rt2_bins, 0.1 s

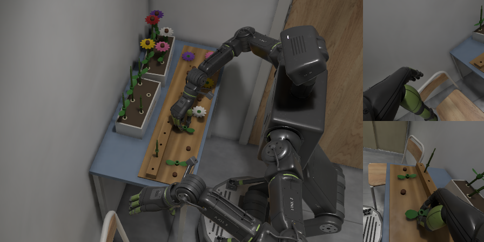R 401 -72 796, -21 15 -97, 61 79 -1, 4, tips 15 32 124, 16 59 126, 7 44 71, -10 40 63, -21 39 57. L 382 448 1071, 0 0 -100, -100 0 0, 96, tips 15 12 123, 21 -106 124, 4 -106 125, -13 -107 122, -28 -104 102. Base. Camera 221 992 2254, 11 -60 -80, -97 -25 5

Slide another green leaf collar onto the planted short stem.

0 129 128 142 128 128 118 255 128 128 128 128 128 128 128 128 128 128 128 127 128 128 128 128 128 128 128 128 128 0 128 128 128 128 128 128 128 128 128 128 128 128 128 128 128 128 128 128
